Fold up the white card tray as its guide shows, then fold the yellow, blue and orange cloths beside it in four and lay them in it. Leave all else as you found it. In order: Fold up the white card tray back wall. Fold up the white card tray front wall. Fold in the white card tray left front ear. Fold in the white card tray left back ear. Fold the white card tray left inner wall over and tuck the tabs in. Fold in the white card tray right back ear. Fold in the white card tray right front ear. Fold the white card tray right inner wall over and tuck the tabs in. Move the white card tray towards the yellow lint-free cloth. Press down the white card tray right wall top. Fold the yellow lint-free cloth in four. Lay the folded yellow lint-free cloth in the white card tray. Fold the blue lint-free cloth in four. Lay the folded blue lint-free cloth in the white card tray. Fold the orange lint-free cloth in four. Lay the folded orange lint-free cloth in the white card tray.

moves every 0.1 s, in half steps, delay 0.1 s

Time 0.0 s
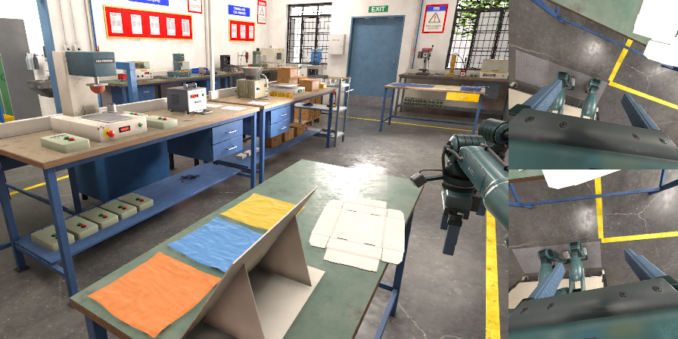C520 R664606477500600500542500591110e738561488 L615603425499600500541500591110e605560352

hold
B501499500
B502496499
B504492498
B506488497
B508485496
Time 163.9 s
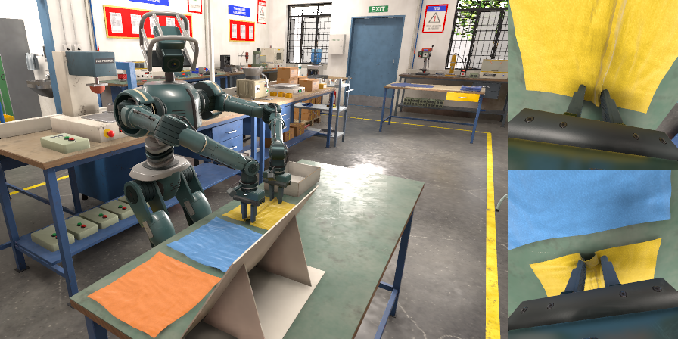C520 R499654539500600500416500554027e439561513 L527653583501600500416501554029e524572654

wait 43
R498504499500500500493 L499504502499500502493
hold
hold
R501504498 L500504500502500501497
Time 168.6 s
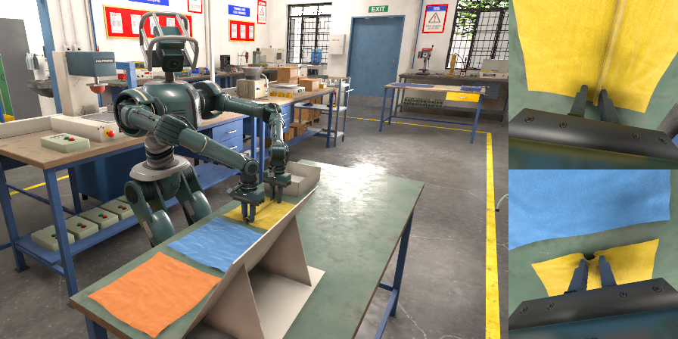C520 R499654539500600500416500554020e439561513 L527653584500600499416500554022e524572654

hold
hold
hold
R500504500500500500493 L499504502500500500493
hold
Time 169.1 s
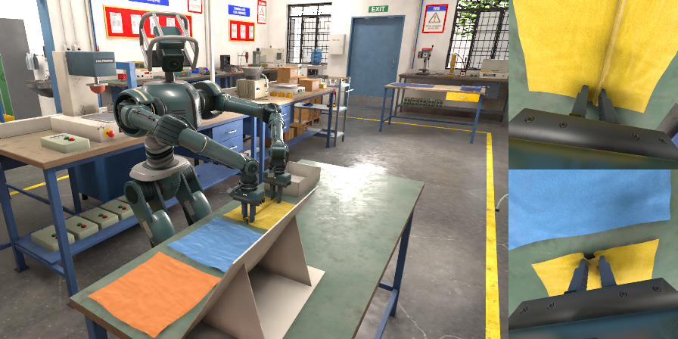C520 R499654539500600500416500554020e439561513 L527653583500600500416500554019e524572654

hold
L502504501
R499506498499500502495 L502504501500500500495
hold
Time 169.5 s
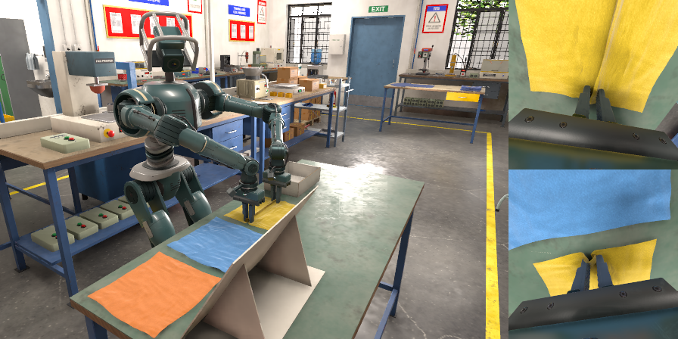C520 R499654539500600500416500554013e439561513 L527653584500600500416500554013e524572654

L501504502502498501503
hold
R499504498500500500497 L502504501500500500497
hold
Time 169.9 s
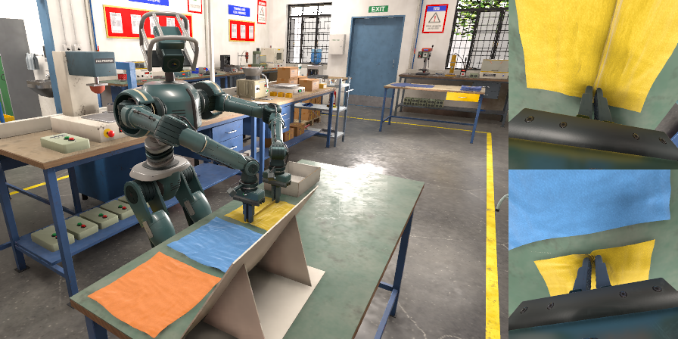C520 R499654539500600500416500554009e439561514 L527653584500600500416500554006e524572654

hold
hold
R501504498500500500497
hold
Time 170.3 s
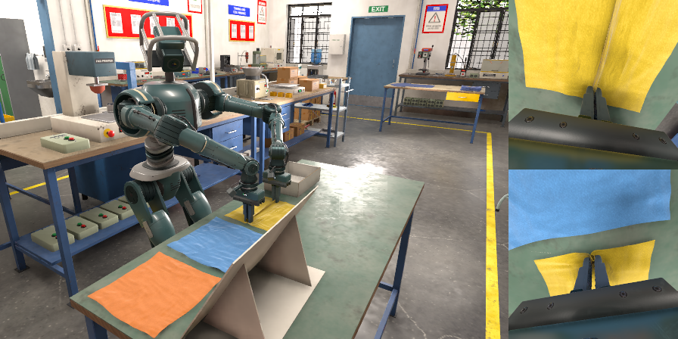C520 R499654539500600500416500554007e439561513 L527653583500600500416500554002e524572654

R499504498500500500497
L501504502500500500504
hold
R499506498499502502504
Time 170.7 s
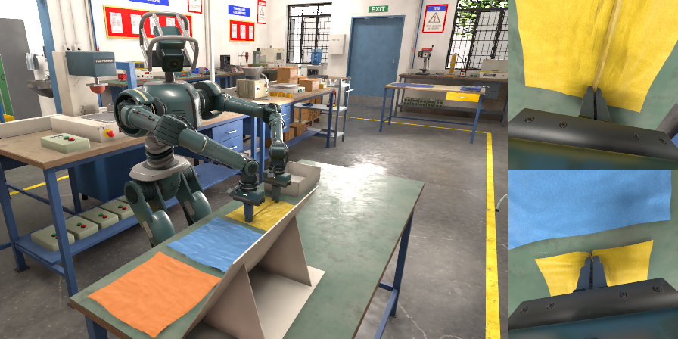C520 R499654539501600500415500553002e439561513 L527653584500600499416500554002e524572654

hold
hold
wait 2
R498498499 L502496501
R498488499 L502488501
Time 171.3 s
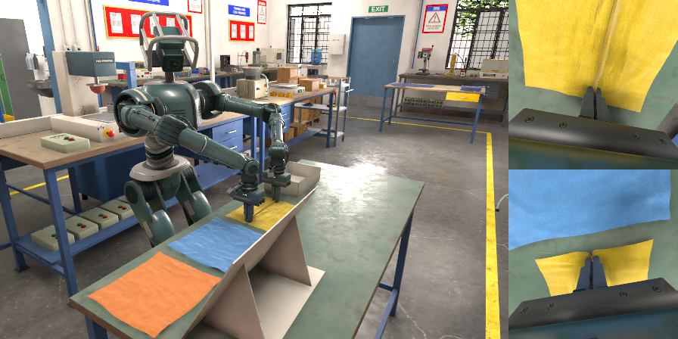C520 R499654539500600500416500554002e439561513 L527653584500600499416501554002e524572654

R498472499 L499472502
R498460501 L497460503
R493452504 L492452506
R488448505e488462492 L490448507
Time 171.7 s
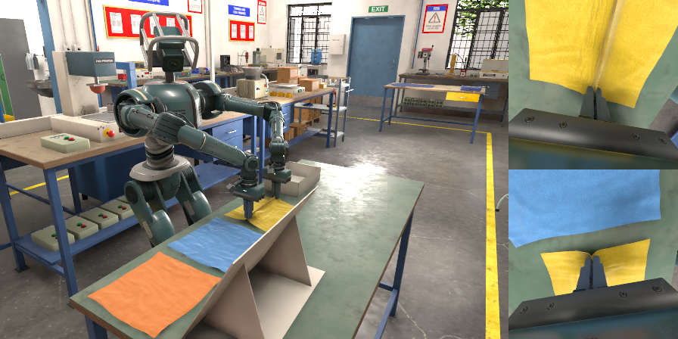C520 R499649539500600500416500554002e438558512 L527648584500600499416500554002e525570655

R481444509e482454491 L485442510
R475442514 L479440515502500501500
R470442517 L472442519e505464520
R465446519 L467448522e504466522
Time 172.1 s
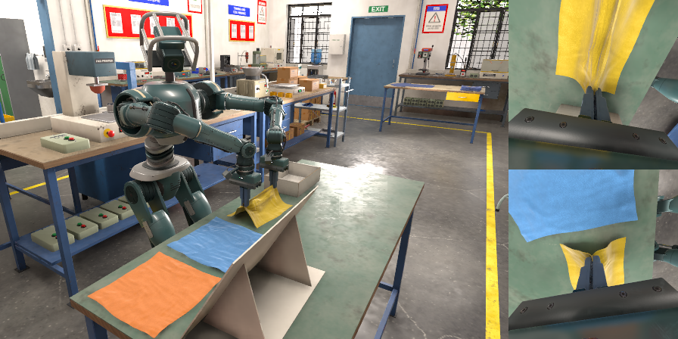C520 R495637541500600500416500554002e434549510 L524636586500600499416500554002e526564659

R458454523e483480493 L459454526e502472523
R453460526e474470490 L454458529
R449468527 L452466530
R448474531 L449474531
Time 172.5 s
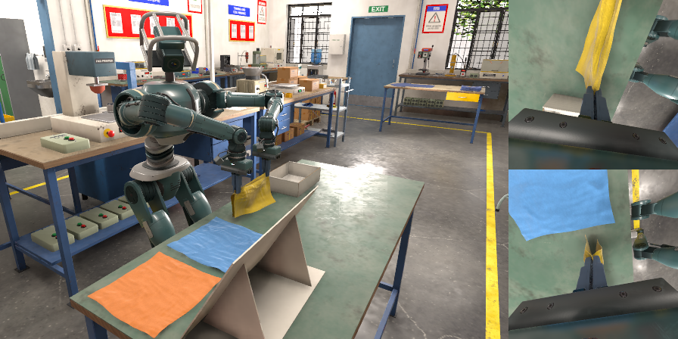C520 R487626546500600500416500554002e428542508 L515625591500600500416500554002e526557664

R451480528 L454482531
R456486525 L457486527
R463494521 L465492521
R473498515 L475498516
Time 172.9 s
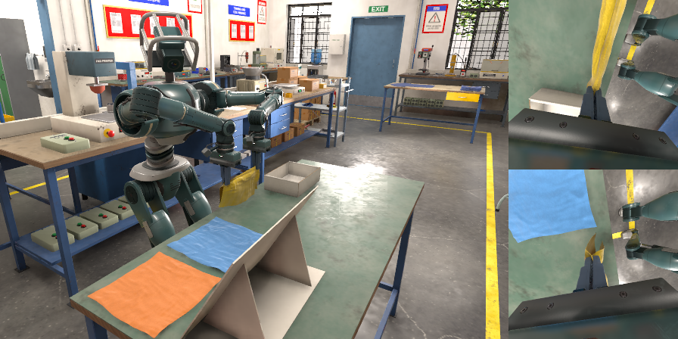C520 R477621553500600501416500554002e423538506 L505620597500600499416500554002e527555669

R485500508 L487500509
hold
R501502498498498499500
L502502501
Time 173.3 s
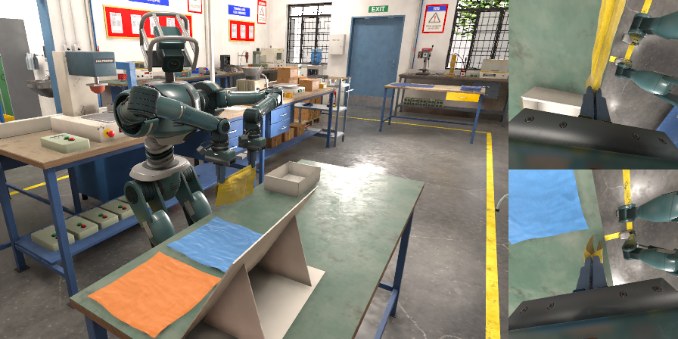C520 R473621555500600501416500554002e422537506 L501620600500600500416500554002e527555669

hold
hold
hold
hold
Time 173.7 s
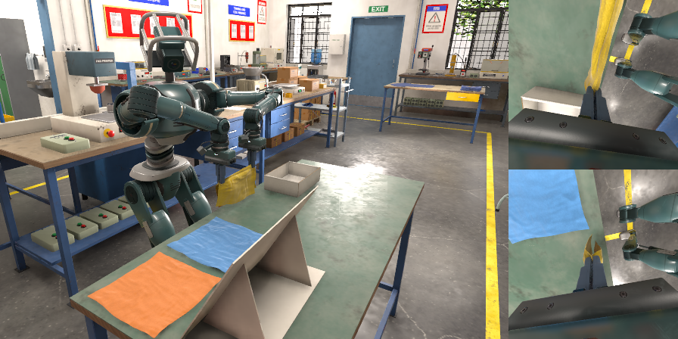C520 R473621555500600500416500554002e422537506 L501620600500600500416500554002e527555670

hold
hold
hold
hold
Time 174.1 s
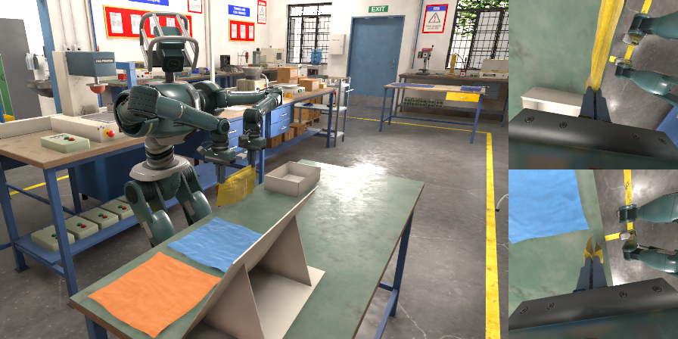C520 R473621555500600500416500554002e422537506 L501620600499600500416500554002e527555670

hold
hold
hold
hold
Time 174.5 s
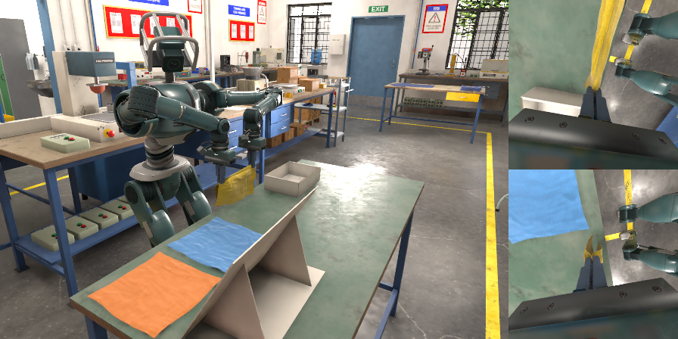C520 R473621555500600500416500554002e422537506 L501620600499600500416500554002e527555670

hold
hold
hold
hold
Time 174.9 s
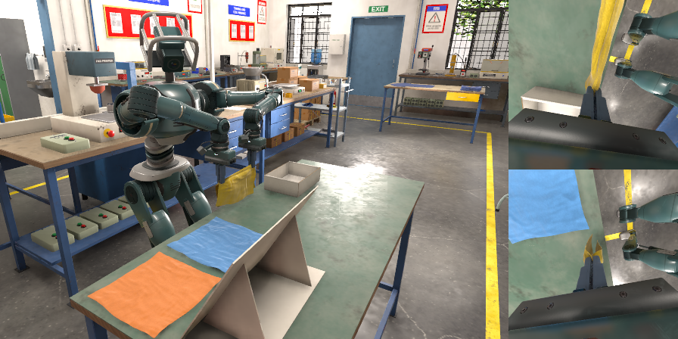C520 R473621555500600500416500554002e422537506 L501620600499600500416500554002e527555670

hold
R505514497 L504514499
R508526494 L507528498
R513534491 L512538495e500512492
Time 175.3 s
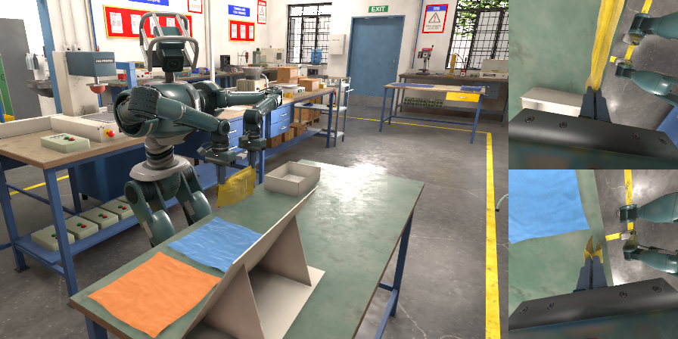C520 R473623555501600500416500554002e423538506 L502622599500600500416500554002e527555669

R518536488499500502500 L517538490
R528532483501500504500 L525530484501500502500
R535524479504500507500 L535524479505500505500
R540520476506500510500 L540520476506500510500
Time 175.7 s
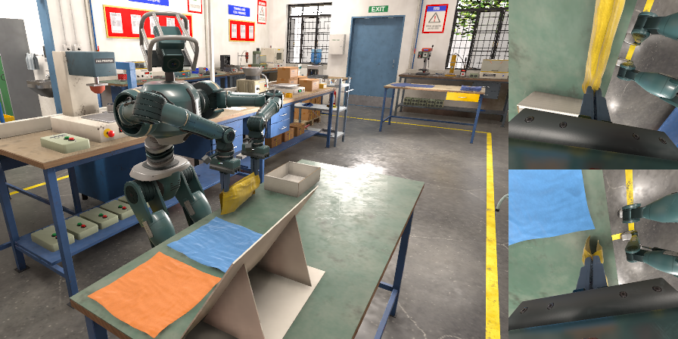C520 R478629552498600501416498554002e426542507 L506628597498600501416498554002e527558668

R541520474507500510500 L540520476507500512500
R541524474507500512500 L540524476507500512500
R543528475507500512500 L541528474507500510500
R540532476507500512500 L540532476507500510500
